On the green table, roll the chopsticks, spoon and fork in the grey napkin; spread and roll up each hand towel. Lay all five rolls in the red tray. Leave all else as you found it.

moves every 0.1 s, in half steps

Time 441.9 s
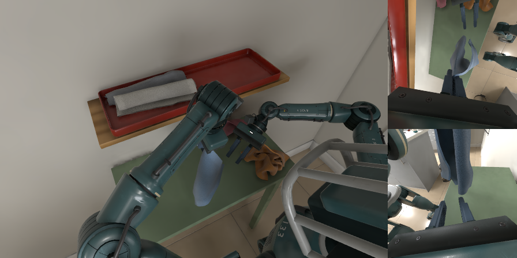C548 R530673365440552440427493567031e638640385 L503626347487595528542531414003e465596276

R478442461500482500500e460466502
R476446461500482500500e458468501
R476476464
R477506467500496500500
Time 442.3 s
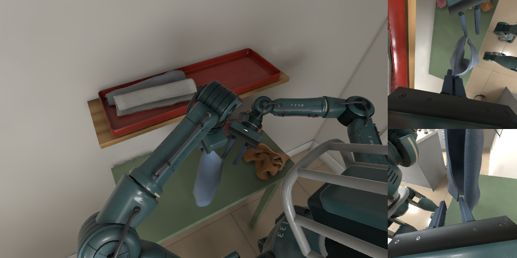C548 R524663356447553434419493559031e630634386 L502626347487595528542531414003e465597276

R477522467
R474522470
R485514480
hold
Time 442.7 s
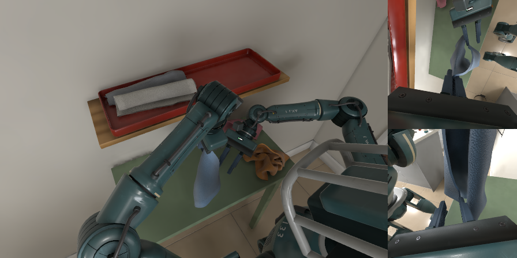C548 R520667350447553433419493558031e625635386 L502626347487595528542531414003e465597276

hold
hold
L500500500
hold
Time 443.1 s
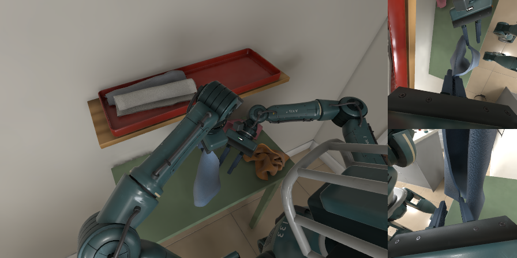C548 R520667351447553433419493559031e625635386 L503626347487595528542531414003e465597276

hold
hold
hold
hold
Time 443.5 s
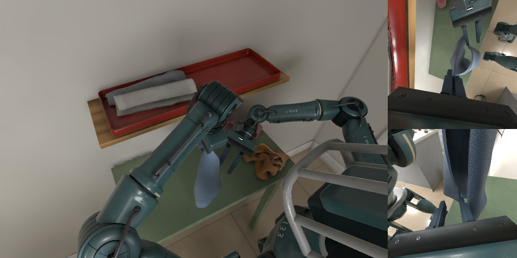C548 R520667351447553433419493559031e625635386 L503626347487595528542531414003e465597276

hold
hold
hold
hold
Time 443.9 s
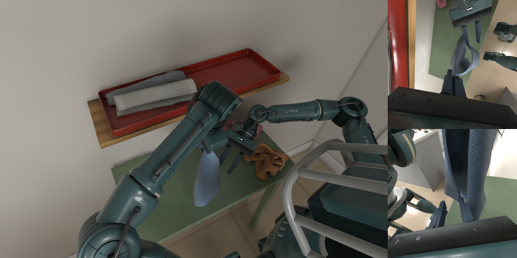C548 R520667351447553433419493559031e625635386 L503626347487595528542531414003e465597276

hold
hold
hold
hold
hold
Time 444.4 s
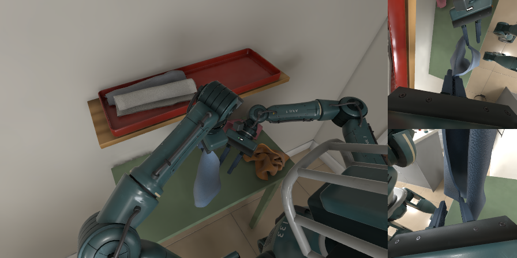C548 R520667351447553433419493559031e625635386 L503626347487595528542531414003e465597276

hold
hold
hold
hold
hold
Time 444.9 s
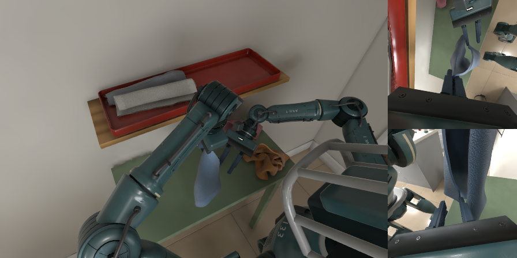C548 R520667351447553433419493559031e625635386 L503626347487595528542531414003e465597276

hold
hold
hold
hold
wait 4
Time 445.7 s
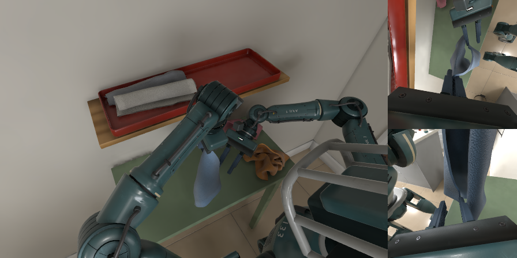C548 R520667351447553433419493559031e625635386 L503626347487595528542531414003e465597276

R504496508
R510490517
R513486521
R511486520
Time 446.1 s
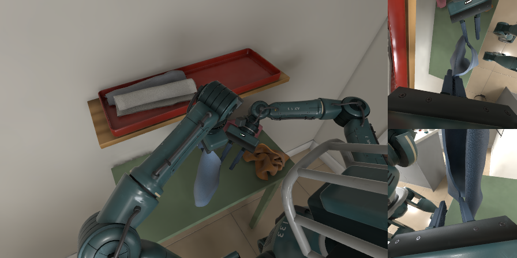C548 R522665354447553433419493559031e627635386 L503626347487595528542531414003e465597276

R499492516
R488498511
R485506497
R486512488
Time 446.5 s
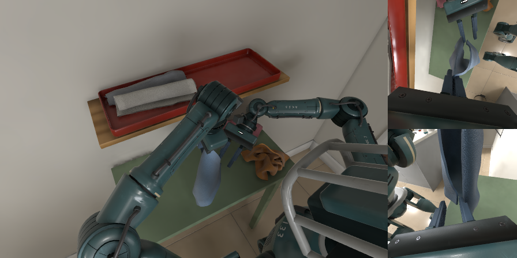C548 R520665355447553433419493558031e626635386 L503626347487595528542531414003e465597276

R486516481
R488514482
R492508490
hold
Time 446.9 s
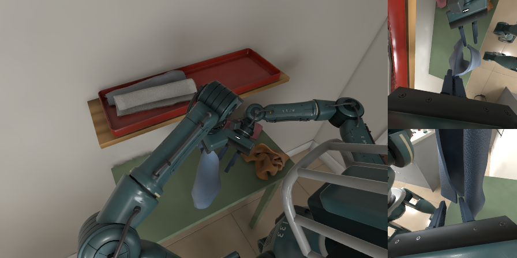C548 R518667352447553433419493559031e623636386 L503626347487595528542531414003e465597276

hold
hold
hold
hold
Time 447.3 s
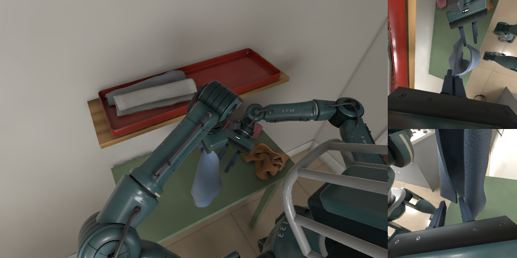C548 R518667352447553433419493559031e623636386 L503626347487595528542531414003e465597276

hold
hold
hold
hold
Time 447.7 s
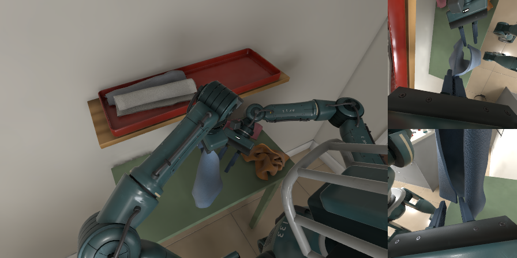C548 R518667352447553433419493559031e623636386 L503626347487595528542531414003e465597276

hold
hold
hold
hold
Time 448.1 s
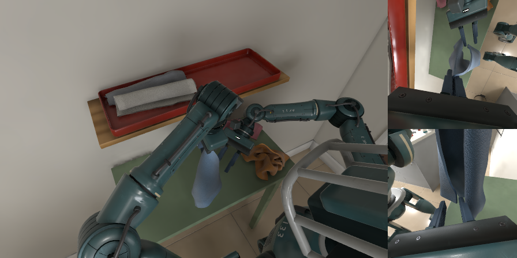C548 R518667352447553433419493559031e623636386 L503626347487595528542531414003e465597276

hold
hold
hold
R496504492
R491508484
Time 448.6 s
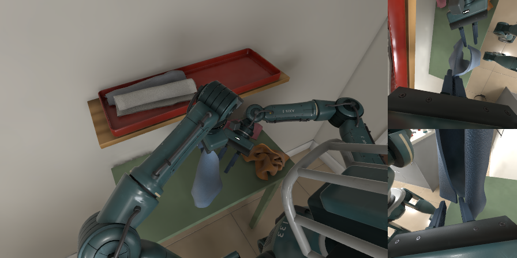C548 R518668351447553433419493558031e623636386 L503626347487595528542531414003e465597276

R487510479
R488510482e488494499
hold
hold
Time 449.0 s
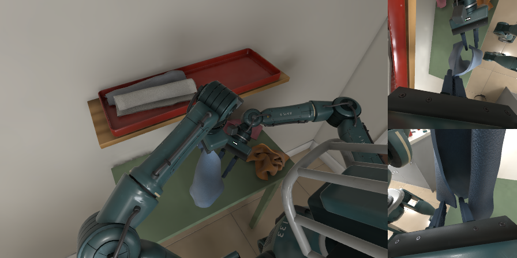C548 R516669348447553433419493559031e621635386 L503626347487595528542531414003e465596276

R500500500
hold
hold
hold
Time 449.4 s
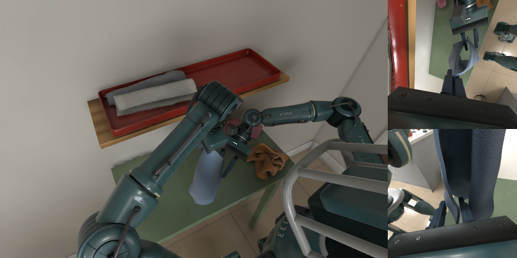C548 R516669348447553433419493559031e621635386 L503626347487595528542531414003e465596276

hold
hold
hold
hold
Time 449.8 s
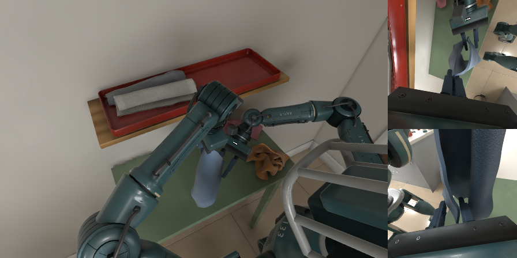C548 R516669348447553433419493559031e621635386 L503626347487595528542531414003e465596276

hold
hold
hold
hold
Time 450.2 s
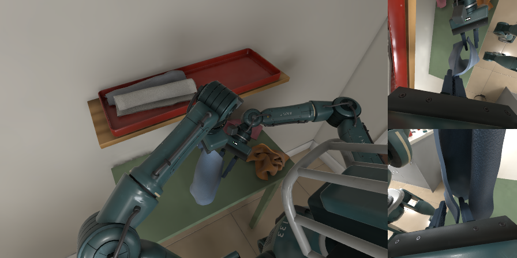C548 R516669348447553433419493559031e621635386 L503626347487595528542531414003e465596276

hold
hold
hold
hold
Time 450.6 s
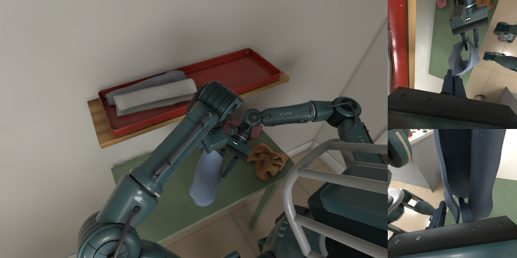C548 R516669348447553433419493559031e621635386 L503626347487595528542531414003e465596276

hold
hold
hold
hold
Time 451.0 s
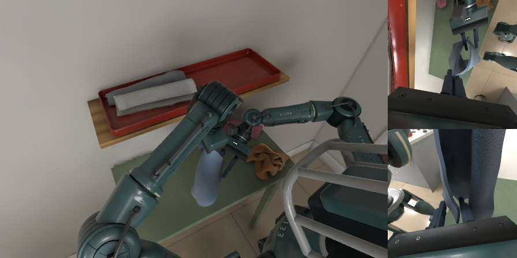C548 R516669348447553433419493559031e621635386 L503626347487595528542531414003e465596276

hold
hold
hold
hold
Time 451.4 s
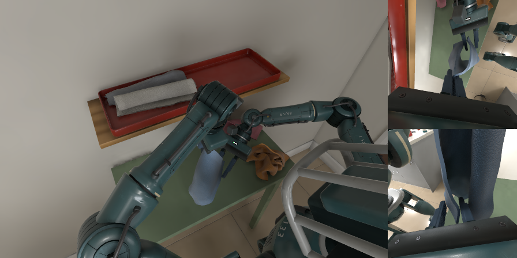C548 R516669348447553433419493559031e621635386 L503626347487595528542531414003e465596276

hold
hold
hold
hold
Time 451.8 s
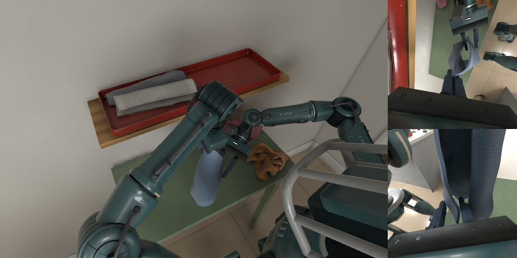C548 R516669348447553433419493559031e621635386 L503626347487595528542531414003e465596276

hold
hold
R507498507500500500497
R513496516
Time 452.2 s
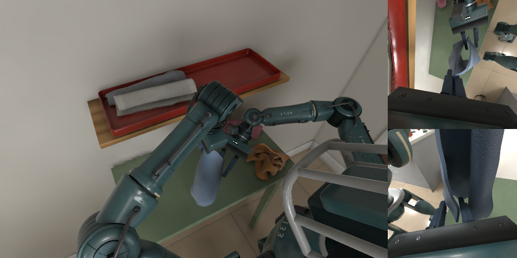C548 R517669349447553433419493558028e621635386 L503626347487595528542531414003e465596276

R515494520
R514494519
R509496511
R502498504
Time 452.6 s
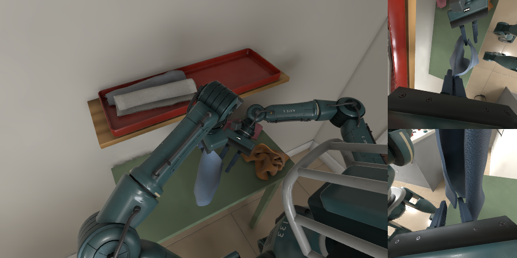C548 R519668352447553433419493559028e624636386 L503626347487595528542531414003e465596276

hold
hold
hold
hold
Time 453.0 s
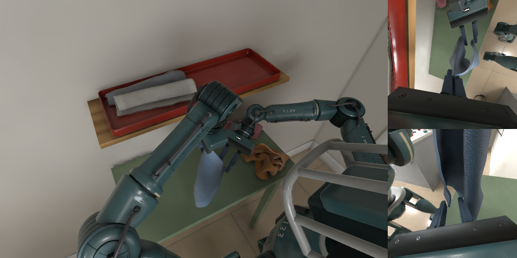C548 R519668352447553433419493559028e624636386 L503626347487595528542531414003e465596276

R500500500500500500494
hold
R500500500500500500494
hold
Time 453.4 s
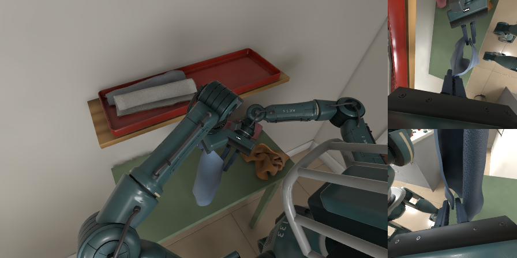C548 R519668352447553433419493559016e624636386 L503626347487595528542531414003e465596276

R500500500500500500494
hold
R500500500500500500497
hold
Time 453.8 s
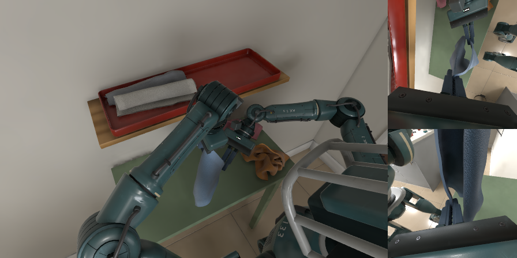C548 R519668352447553433419493559004e624636386 L503626347487595528542531414003e465596276

R500500500500500500497
hold
hold
hold
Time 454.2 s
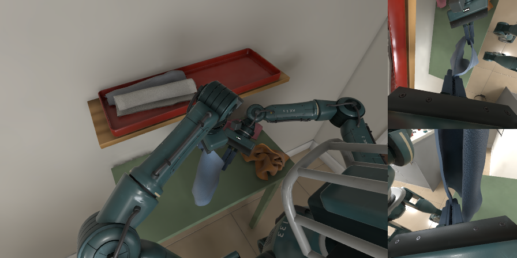C548 R519668352447553433419493559003e624636386 L503626347487595528542531414003e465596276

hold
R500500500500500500504
hold
hold
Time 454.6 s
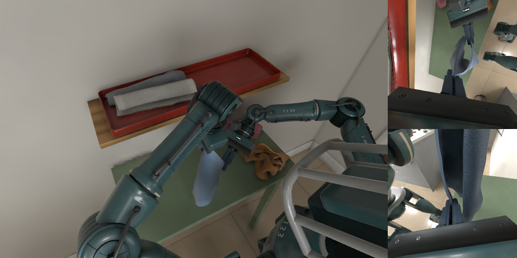C548 R519668352447553433419493559003e624636386 L503626347487595528542531414003e465596276

hold
hold
hold
hold
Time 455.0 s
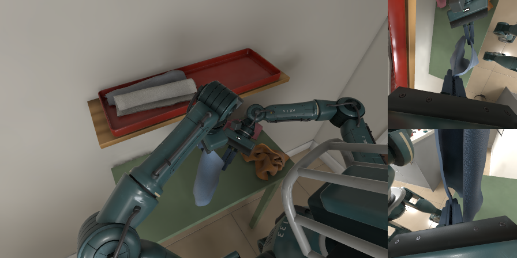C548 R519668352447553433419493559003e624636386 L503626347487595528542531414003e465596276

hold
hold
hold
hold
hold
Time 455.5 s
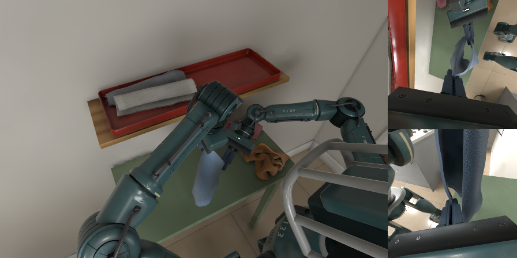C548 R519668352447553433419493559003e624636386 L503626347487595528542531414003e465596276

R509496501506510499500 L499504497
R519492501511520495500 L499508494
R524488500513524495500 L500508493498500499500
R522490500512526496500 L500508493
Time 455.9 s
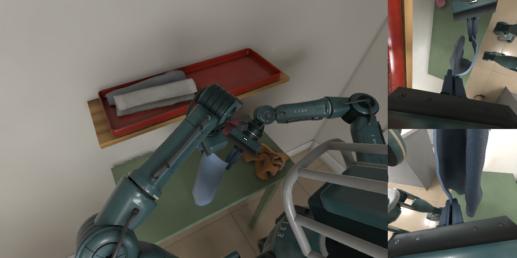C548 R522666352441558443426491567003e630630385 L502627346487595527542530414003e464597275

R522492503511526495500 L500510493
R522488503512524493500 L500510490498500499500
R527480506516522487500e527430465 L500514490497500501500
R534474511520520482500e523418455 L498520489494500501500
